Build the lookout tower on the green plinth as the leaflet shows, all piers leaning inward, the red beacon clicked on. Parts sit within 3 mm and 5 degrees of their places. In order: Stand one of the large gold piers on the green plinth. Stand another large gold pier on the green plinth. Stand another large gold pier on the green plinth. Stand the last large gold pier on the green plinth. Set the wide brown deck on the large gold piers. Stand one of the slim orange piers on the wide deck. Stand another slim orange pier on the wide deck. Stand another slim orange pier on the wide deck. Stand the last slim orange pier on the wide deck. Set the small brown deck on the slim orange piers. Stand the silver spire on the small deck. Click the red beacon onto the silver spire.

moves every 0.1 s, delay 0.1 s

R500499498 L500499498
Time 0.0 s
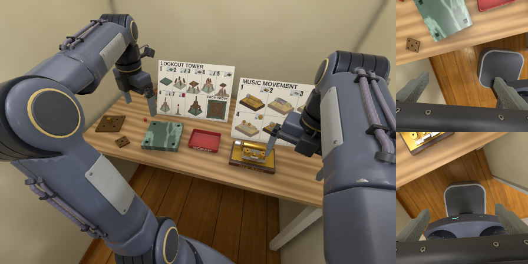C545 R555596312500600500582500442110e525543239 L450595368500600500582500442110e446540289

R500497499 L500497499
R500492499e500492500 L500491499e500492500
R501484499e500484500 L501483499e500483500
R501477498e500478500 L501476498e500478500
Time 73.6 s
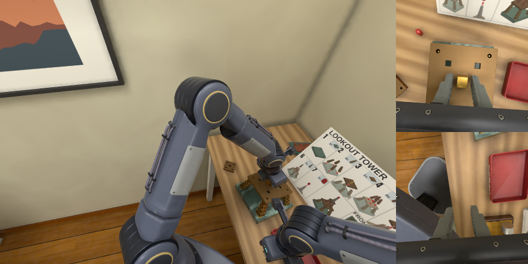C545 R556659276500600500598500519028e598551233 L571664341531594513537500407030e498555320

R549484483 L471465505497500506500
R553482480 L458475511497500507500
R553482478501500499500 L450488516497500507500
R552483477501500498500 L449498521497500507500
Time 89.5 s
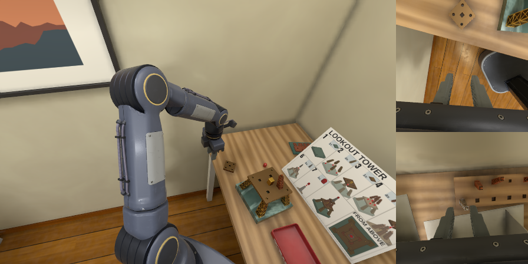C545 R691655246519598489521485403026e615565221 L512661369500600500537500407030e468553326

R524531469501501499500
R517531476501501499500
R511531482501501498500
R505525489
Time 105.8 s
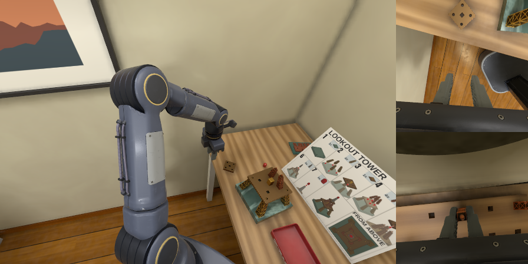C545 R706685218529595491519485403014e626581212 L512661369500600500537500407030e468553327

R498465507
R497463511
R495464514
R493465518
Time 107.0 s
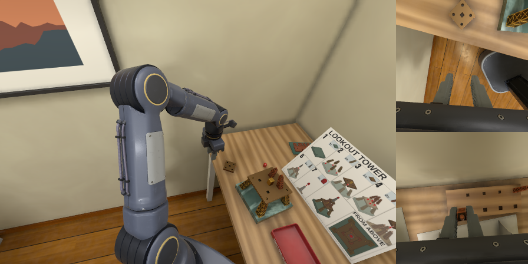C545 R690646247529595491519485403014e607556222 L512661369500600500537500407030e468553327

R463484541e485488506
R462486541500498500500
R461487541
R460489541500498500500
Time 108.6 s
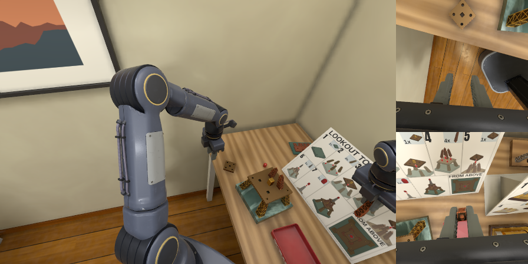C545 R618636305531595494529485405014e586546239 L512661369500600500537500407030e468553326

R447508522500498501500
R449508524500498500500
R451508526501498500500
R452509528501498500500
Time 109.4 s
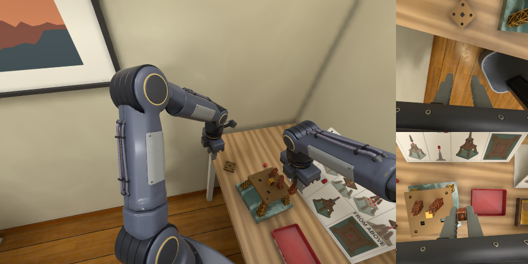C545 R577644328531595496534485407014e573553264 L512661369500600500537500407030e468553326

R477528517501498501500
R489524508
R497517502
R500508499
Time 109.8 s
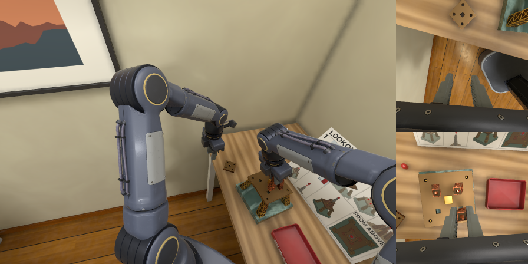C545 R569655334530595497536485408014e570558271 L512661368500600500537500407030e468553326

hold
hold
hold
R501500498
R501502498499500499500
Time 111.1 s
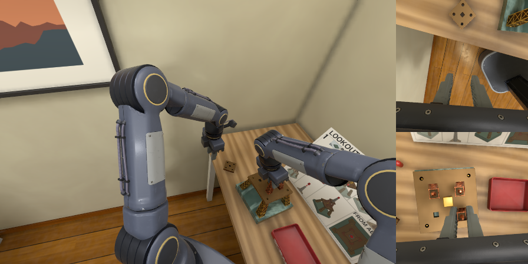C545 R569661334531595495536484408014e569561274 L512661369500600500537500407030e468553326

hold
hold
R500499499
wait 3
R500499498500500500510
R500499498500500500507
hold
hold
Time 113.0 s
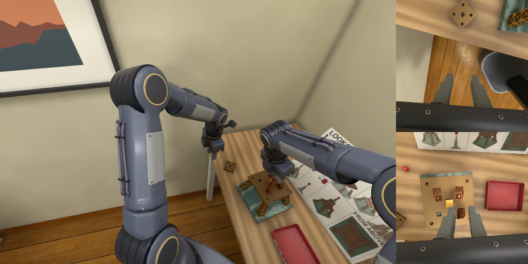C545 R573646334530595496536485408024e572554266 L512661368500600500537500407030e468553326

R543476467502502500500
R544483464502502500500
R544486461502501500500
R543488462502501501500
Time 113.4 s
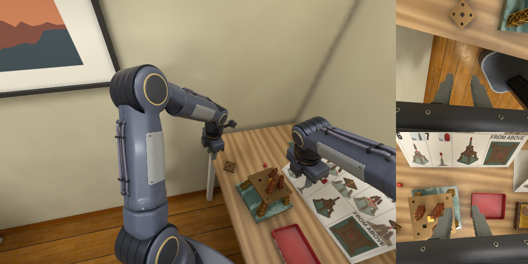C545 R590637321530595499534488407031e580547249 L512661369500600500537500407030e468553326

R544489461502502501500
R544490461
R543491461501502500500
R543492460502502500500
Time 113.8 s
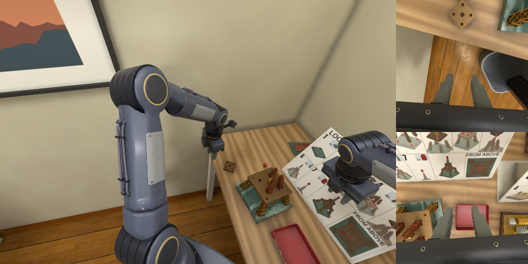C545 R608633306529596500532491406031e584543233 L512661369500600500537500407030e468553326

R542493461
R544493459502501500500
R542494461502501500500
R542493460502502500500
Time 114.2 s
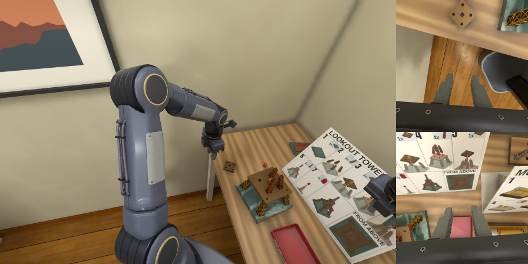C545 R626630290529596503530494405031e585542220 L512661369500600500537500407030e468553326

R542493460502502501500
R542493460502502501500
R541495459502502500500
R540496458502501500500
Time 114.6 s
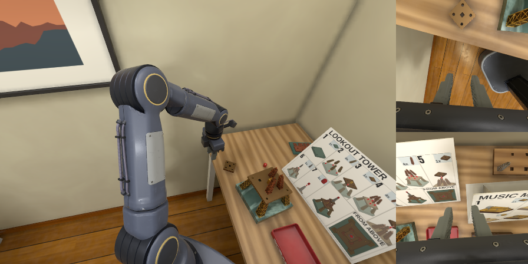C545 R644628274527596505528497404031e584542212 L512661369500600500537500407030e468553327

R539500456502501500500
R537505456502502500500
R537510456502502500500
R536513457502501500500
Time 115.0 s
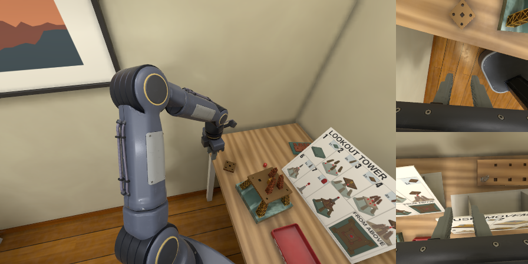C545 R660629256527596507526500403031e586543210 L512661369500600500537500407030e468553327

R535516457502501500500
R536517457502502500500
R536517458
R535517458502501500500
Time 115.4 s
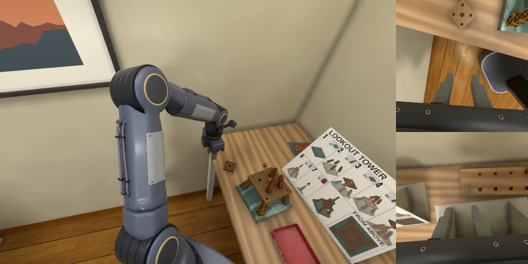C545 R675636239527596509524503403031e594547211 L512661369500600500537500407030e468553327

R535517458502501501500e529519495
R535518457502502501500
R534519458502502500500
R534519458502502500500
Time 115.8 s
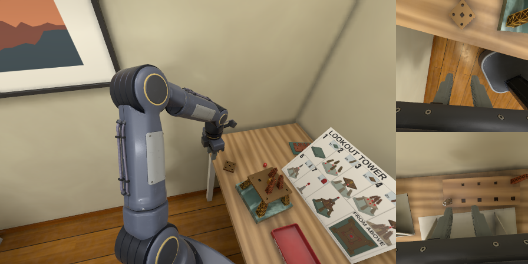C545 R690644222525596512522506403031e606555209 L512661369500600500537500407030e468553327

R534519457
R533519457501501500500
R530520457
R526520460
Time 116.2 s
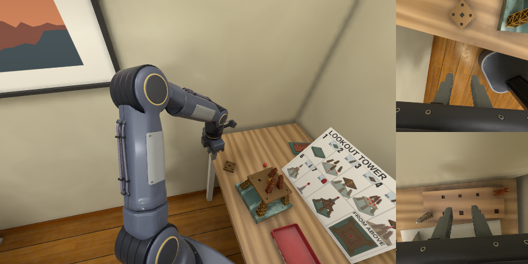C545 R704652204525596513520508402031e618570203 L512661369500600500537500407030e468553327

R520518465501500499500
R516518468
R512518473
R508518476
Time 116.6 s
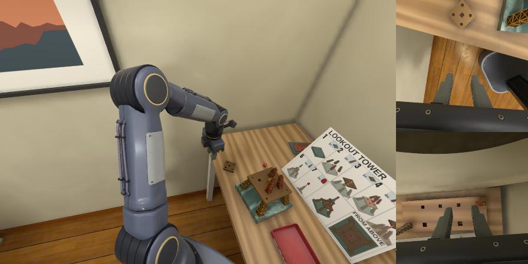C545 R713660190525596514520509403031e625583198 L512661369500600500537500407030e468553327

R503520481
R500522486
R498521492
R498517497
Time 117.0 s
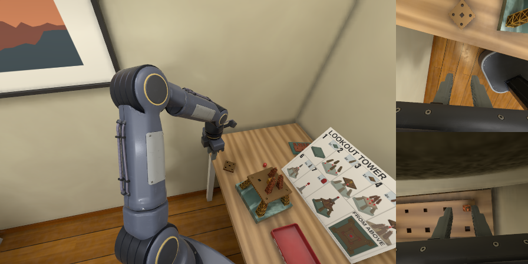C545 R714669183525596514520509402031e627591194 L512661369500600500537500407030e468553327

R498510499
hold
hold
hold
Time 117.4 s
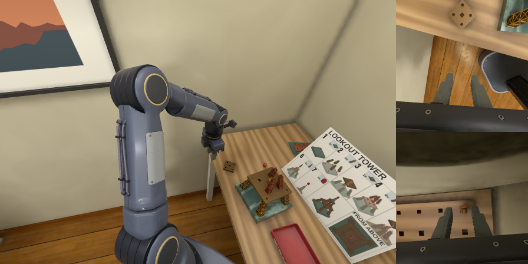C545 R714673183525596514520509402031e628592194 L512661369500600500537500407030e468553327

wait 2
R498498501
hold
R498498501
R498499500
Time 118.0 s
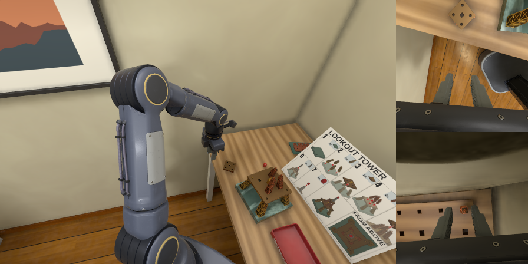C545 R714673183525596514520509402031e628591194 L512661369500600500537500407030e468553327

hold
hold
R498505500
R498514500500499500500
R498522500
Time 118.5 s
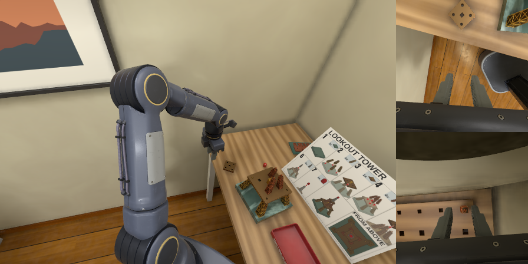C545 R714675183525596514520509402031e628593194 L512661369500600500537500407030e468553327

R498523499
R497520499
R497513500
R498506500
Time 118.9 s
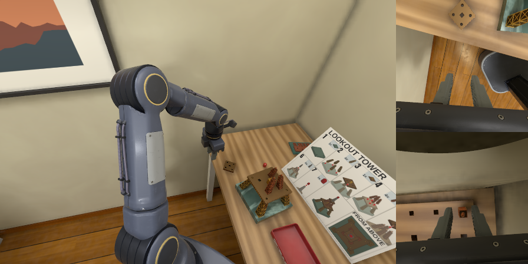C545 R713684183525596514521509403031e629597194 L512661369500600500537500407030e468553327

R499501500
hold
R499499500500500500469
hold
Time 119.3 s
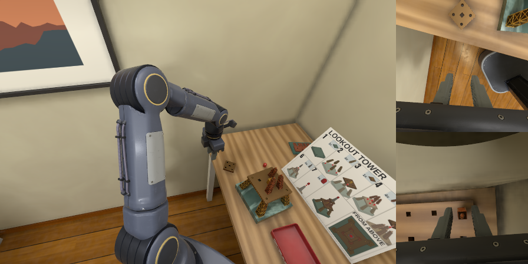C545 R713685183525596514521509403031e629597193 L512661369500600500537500407030e468553327

hold
hold
hold
hold
hold
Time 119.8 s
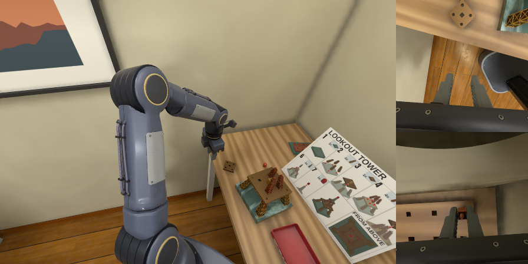C545 R713685183525596514521509403013e629597193 L512661369500600500537500407030e468553327

R499492499
R499482499
R500472501
R501467505
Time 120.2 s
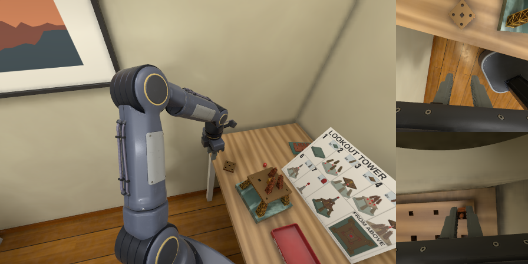C545 R713681183525596514521509403013e628594194 L512661369500600500537500407030e468553327

R501467510
R499470513
R496473516
R494473519
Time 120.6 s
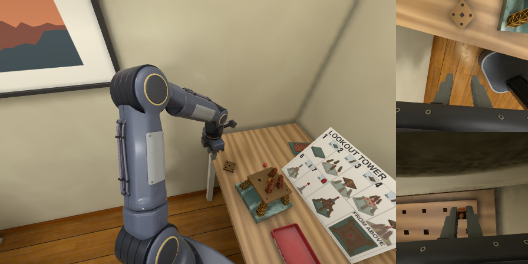C545 R714669187525596514521509403013e626586197 L512661369500600500537500407030e468553327

R491473522
R488473525
R484471529
R479468534
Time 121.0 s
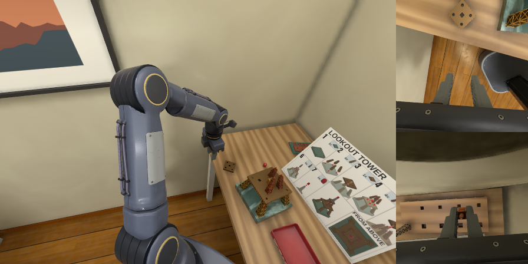C545 R710658197525596514521509403013e621575202 L512661369500600500537500407030e468553327

R476467537
R473466540500499500500
R471467541
R469468541500498501500
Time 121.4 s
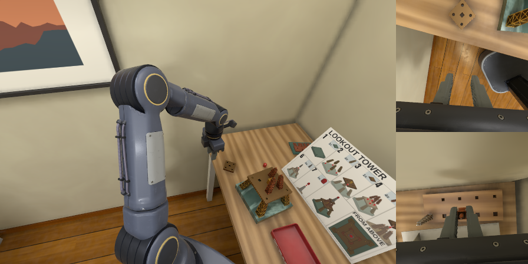C545 R701645212525596514522508403013e610560207 L512661369500600500537500407030e468553327

R468470541
R468471541
R468471541501499500500
R467473540501498500500
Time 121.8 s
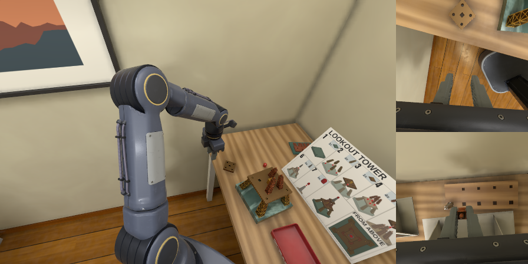C545 R688633229525596514523508403013e599550210 L512661369500600500537500407030e468553327

R466474541
R466475541500499501500
R465476542500499501500
R464477542501498501500
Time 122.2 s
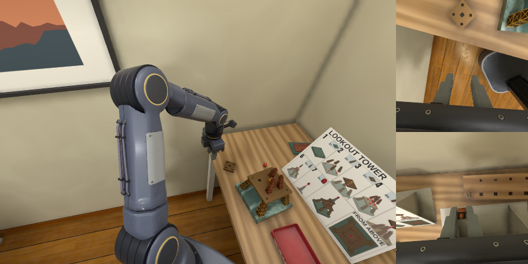C545 R675622246524596515525509404013e589544210 L512661369500600500537500407030e468553327

R463479542501498500500
R462480541
R462483541500499500500
R462484541
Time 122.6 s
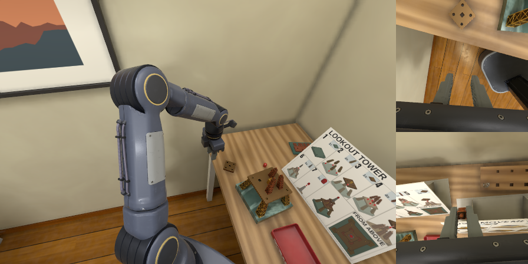C545 R660614263524596516527510404013e583542208 L512661369500600500537500407030e468553327

R461487542501498501500
R460489541
R459493541
R458496540500499500500
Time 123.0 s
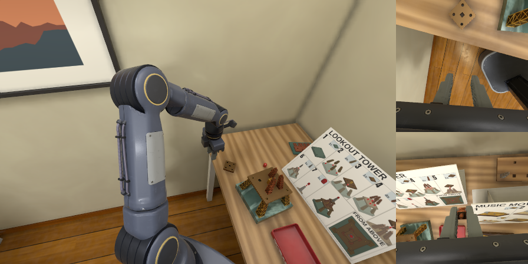C545 R644609281523596517528510405013e582541210 L512661369500600500537500407030e468553327

R458499540501498500500
R457502539
R456505538
R455508538500498500500
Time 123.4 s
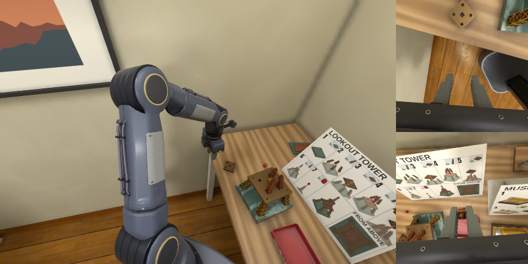C545 R626610297523596518530511405013e583541216 L512661369500600500537500407030e468553327

R456511537
R456513536501498500500
R456515534
R456516533501499501500
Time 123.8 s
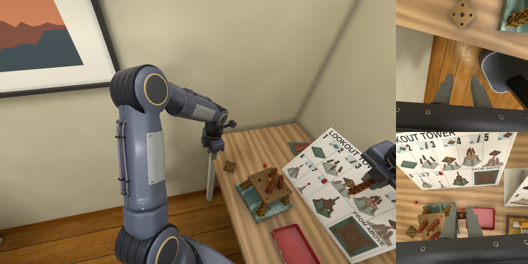C545 R608615313523596519532511406013e583542227 L512661369500600500537500407030e468553326

R456517533e499507534
R455517533501498500500e497508536
R455518532
R455518532501498500500
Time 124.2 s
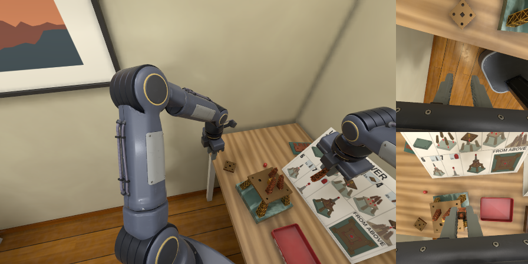C545 R590622327522596519533511406013e582545242 L512661369500600500537500407030e468553326

R456520530
R458524529
R463533525501499500500
R471542519501498500500
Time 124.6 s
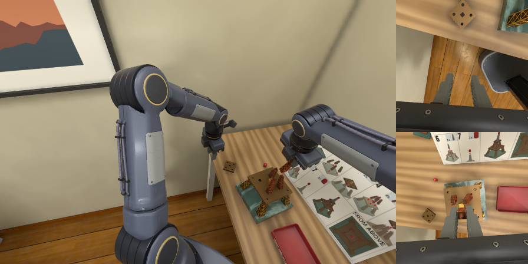C545 R572631340522596520534512407013e575549257 L512661369500600500537500407030e468553326

R482546511
R491545505
R497534501501499501500
R499522498
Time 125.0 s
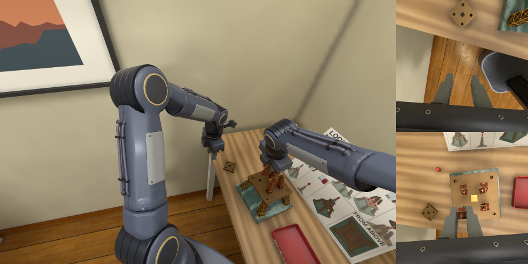C545 R566650344522595521536512407013e572555267 L512661369500600500537500407030e468553326

R500510498
R500503498500500500500
hold
hold
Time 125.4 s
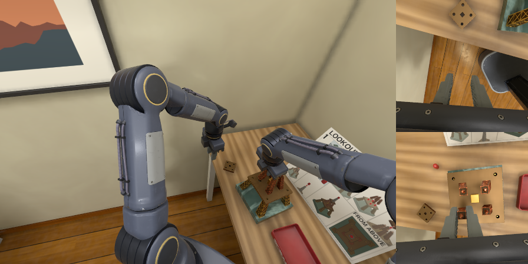C545 R565654344521595521537513408013e572556268 L512661369500600500537500407030e468553326

hold
hold
R501499499
R502499498
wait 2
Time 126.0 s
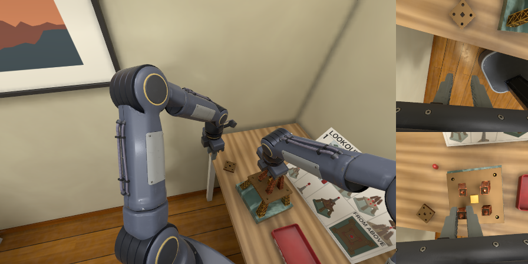C545 R566654344521596521536512408013e572556268 L512661369500600500537500407030e468553326

hold
R500500499
R500502498
R499504498501500500500
R499505498e503503503
